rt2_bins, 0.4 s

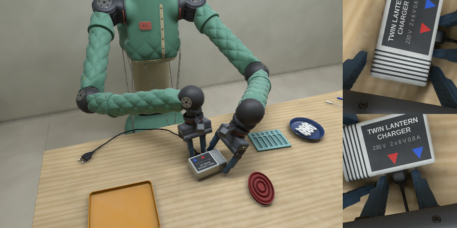R 918 44 829, 34 7 -94, 22 -98 0, 36. L 957 109 822, 10 -43 -90, -97 -22 0, 95. Camera 1454 -162 1478, -76 15 -64, 20 98 0

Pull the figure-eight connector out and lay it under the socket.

0 128 128 127 128 128 128 172 128 128 128 127 127 128 166
